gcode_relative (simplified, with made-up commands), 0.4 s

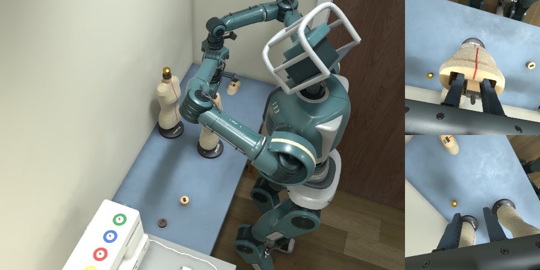R 440 -290 291, 0 -1 -100, -91 42 0, 38. L 388 -100 302, 0 0 -100, 0 100 0, 29. Base. Camera 14 1032 1567, 21 -59 -78, -94 -34 0

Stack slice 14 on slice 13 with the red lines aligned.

T2 G91 G1 X0.0 Y0.0 Z-11.5 A0.0 B0.0 C0.0 S25.7
